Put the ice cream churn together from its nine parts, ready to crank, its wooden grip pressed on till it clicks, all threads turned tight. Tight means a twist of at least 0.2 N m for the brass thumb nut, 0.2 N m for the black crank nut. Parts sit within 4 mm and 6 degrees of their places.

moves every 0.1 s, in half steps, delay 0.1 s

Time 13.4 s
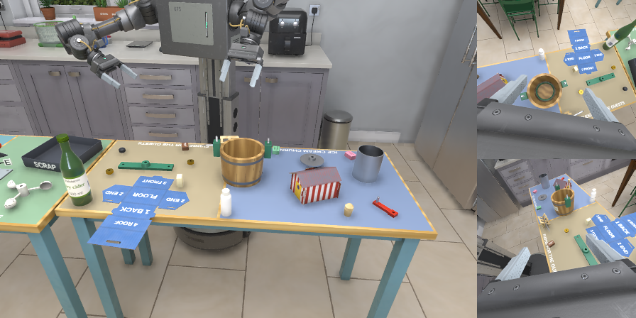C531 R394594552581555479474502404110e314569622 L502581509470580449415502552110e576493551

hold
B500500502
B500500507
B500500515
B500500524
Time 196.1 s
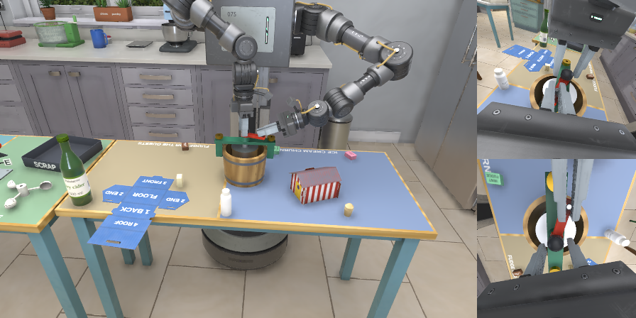C531 R508626504500600500538500407041e461517513 L521623499406534498498500600008e637564517

R498500500500394500500e496502499
R500500500500402500485
R500500500500422500500
R500500502500446500500
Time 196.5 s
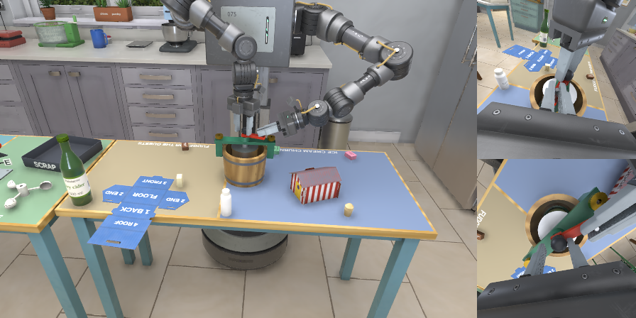C531 R509626503500600500591500460028e461516513 L521623498406534499498500600008e637564517

R497500505500486500500
R497500505502524500500
R497500505502558500500
R497500505502580502500
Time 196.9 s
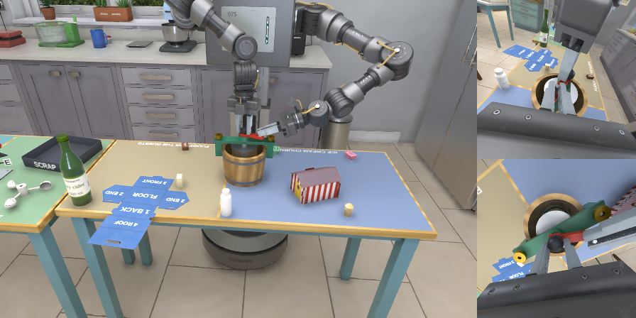C531 R509626503501600500588499452028e460517513 L521623498406534498498500600008e637564517

R498500502500598502500
R500500502500608500500
R500500502500612500500
R502500502500612498500
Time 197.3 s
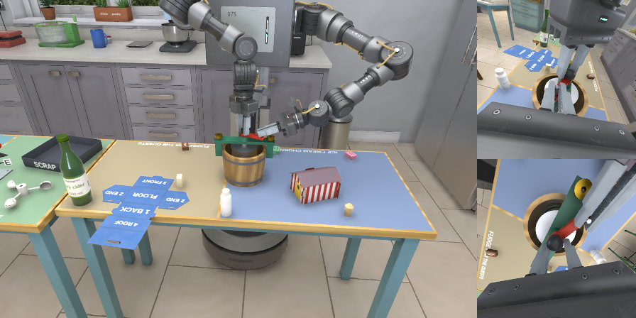C531 R507626504499600500536501407028e457522512 L521623498406535498498500600009e637564517

R506500499500612498500e491522495
R510500498500612498500
R508500497500606500500
R506500497498570500500
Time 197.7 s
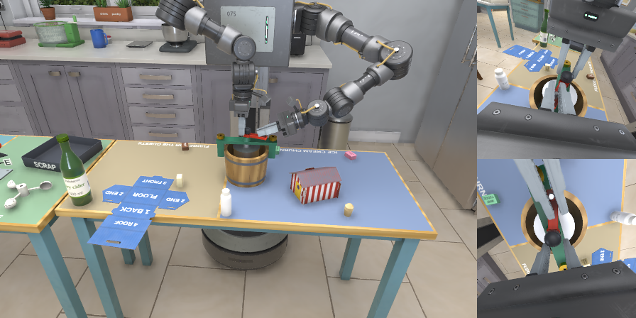C531 R508626504500600501470501405026e455526511 L521623498406534498498500600008e637564517

hold
hold
R504500497500500498500
hold
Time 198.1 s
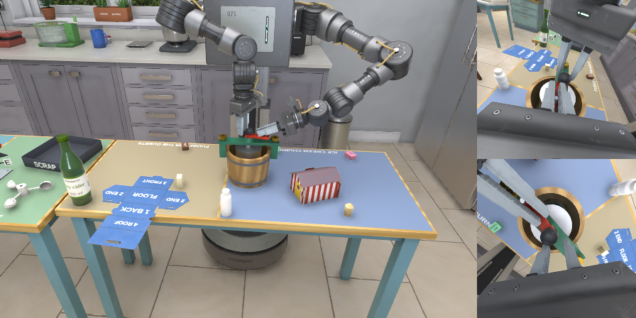C531 R508626504499600500450500413026e455527511 L521623499406534498498500600008e637564517

hold
R500500500500500500500
hold
hold
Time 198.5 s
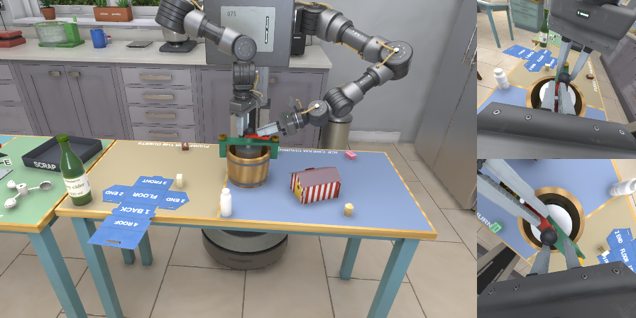C531 R508626504500600501450500413026e455527511 L521623499406534498498500600008e637564517

hold
hold
R500500500500518500500
R500500500500538500500
R502500498500562500500
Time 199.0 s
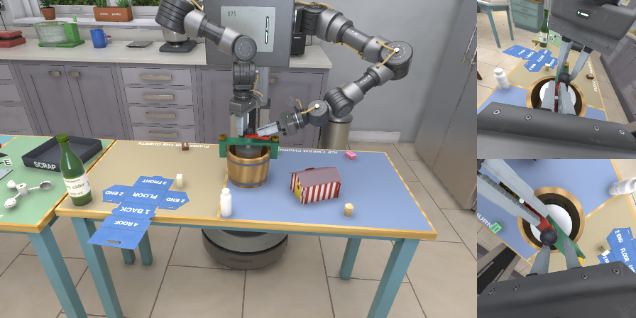C531 R508626504500600501444500417026e454528510 L521623499406534498498500600008e637564517

R504500497500582500500
R503502495498600500500
R502502498498610500500e494502499
R502502498500614500500
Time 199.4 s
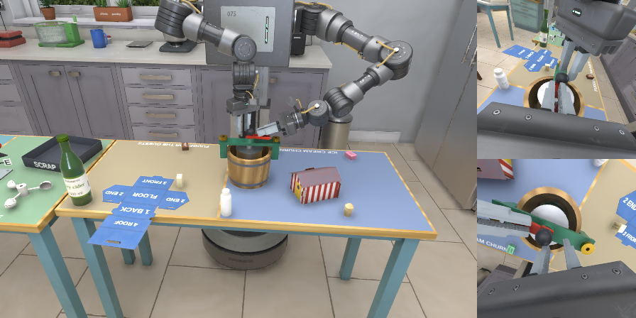C531 R508626504500600501408500462026e453531510 L521623499406534498498500600008e637564517

R502500498500616500500e494502499
R502500498500616500500e500498500
R499500496498616500500
R499500496500616500500e500500500
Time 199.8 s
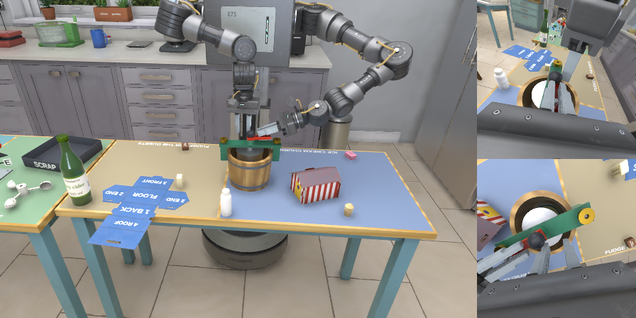C531 R508626504500600501408500538026e453532510 L521623499406534498498500600008e637564517

R498500498500616500500e498496500
R500498498500616500500
R500500500500616500500e500498500
R500500500500616500500
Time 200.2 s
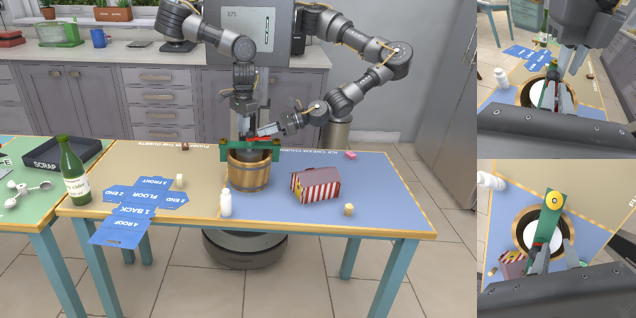C531 R509626504501600500473500596026e453532510 L521623499406534498498500600008e637564517

R497500496498616500500e500494500
R500502498500614498500e504494501
R500500500500612500500
R500498502500606500500e502500500
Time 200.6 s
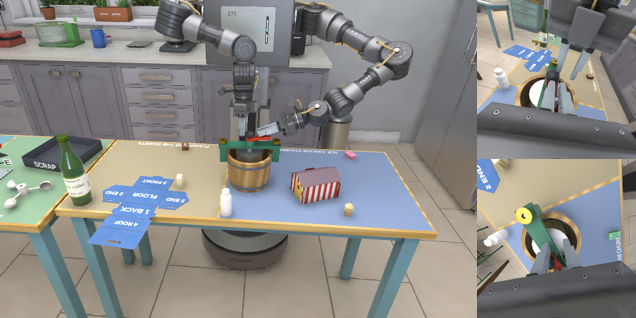C531 R508626503501600499541501591026e453532510 L521623498406534498498500600008e637564517

R500500502500594500500e502498500
R498500500500576500500
R498500500500554500500
R498500498500530500500
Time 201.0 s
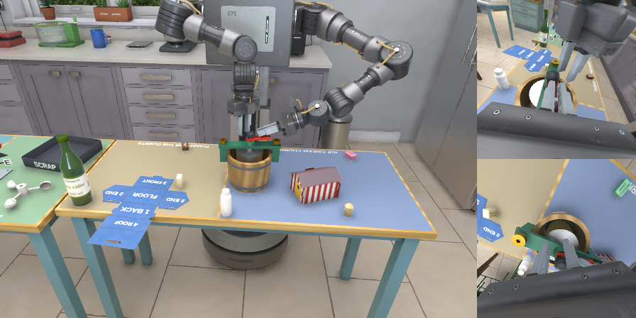C531 R508626504500600499587501549026e453532510 L521623499406534498498500600008e637564517

hold
R500500500
hold
hold
R500500500500482500515
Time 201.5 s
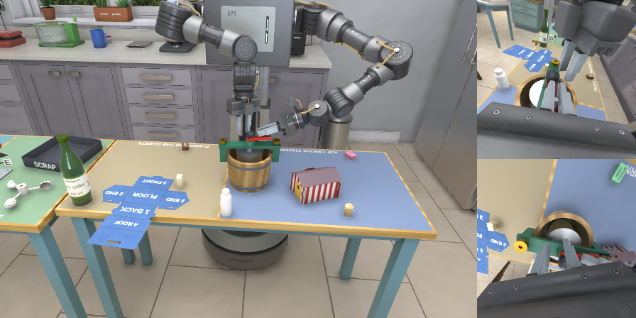C531 R508626503500600499590501544026e453533510 L521623499406534498498500600008e637564517

R500500500500460500500e498486500
R500500502500434500500
R500498502500416500500
R500500502500398500500e507476503
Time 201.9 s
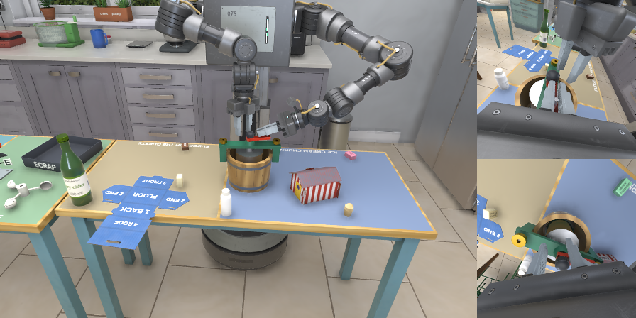C531 R508626504500600499571501571041e454530510 L521623498406534498498500600008e637564517

R500500500500388500500
R500500500500382500500
R500498500500382500500e509472505
R500498500500380500500
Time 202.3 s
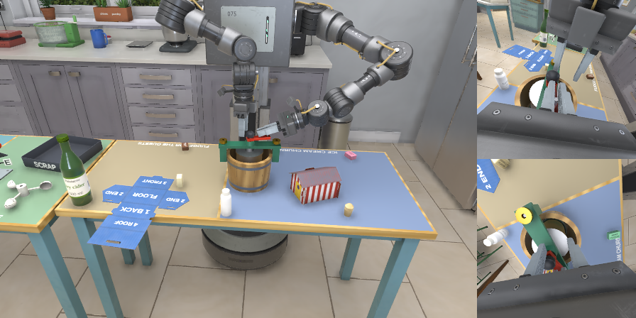C531 R508626503501600499491501600041e455525511 L521623498406534498498500600008e637564517

R500500502500380500500e517468507
R505500503500380500500
R507498503500378500500
R509498507502378500500
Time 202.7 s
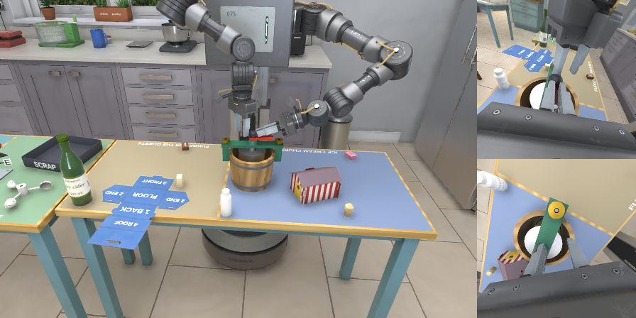C531 R507626503500600500428500569041e458519512 L521623498406534499498500600008e637564518

R509498507502376498500
R509500507502378498500e509492503
R509500507502380498500e498504498
R509500509502378498500e502502500
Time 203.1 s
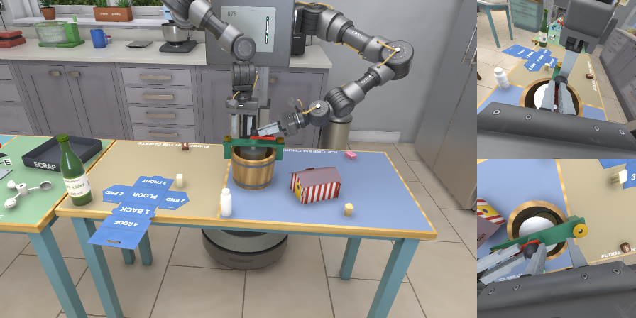C531 R507626503499600500400499494040e460517513 L522623498406534499499500600008e637563518

R509500507500376498500e502504500
R509498509502378498500e506498501
R502500502500380500500e498504498
R498500498500378500500
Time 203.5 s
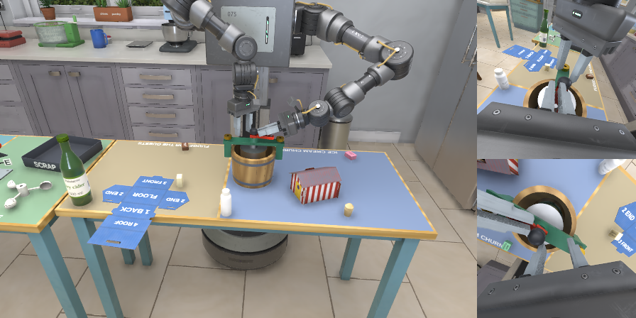C531 R508626504499600501438500422041e461517513 L522623499406534499499500600008e637564517

R498500500500380500500e496504499
R498498500500382500500
R498500500500380500500e498506498
R498500500500380500500
